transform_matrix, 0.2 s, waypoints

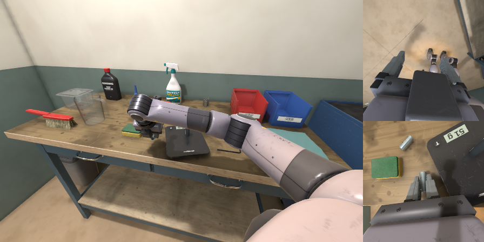R 605 -208 955, 48 -31 -82, -63 -77 -8, 18. L 484 370 1061, 0 0 -100, 0 -100 0, 94. Camera 135 -48 1290, 74 -46 -49, -53 -85 0
right matrix: 0.614 -0.630 0.476 0.605 -0.556 -0.773 -0.306 -0.208 0.561 -0.077 -0.825 0.955; gripper: 0.018
left matrix: 1.000 0.000 -0.001 0.484 0.000 -1.000 -0.002 0.370 -0.001 0.002 -1.000 1.061; gripper: 0.094

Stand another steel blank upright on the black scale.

right matrix: 0.587 -0.740 0.327 0.582 -0.749 -0.650 -0.128 -0.238 0.307 -0.170 -0.936 0.972; gripper: 0.000
left matrix: 1.000 0.001 -0.001 0.484 0.001 -1.000 -0.001 0.369 -0.001 0.001 -1.000 1.061
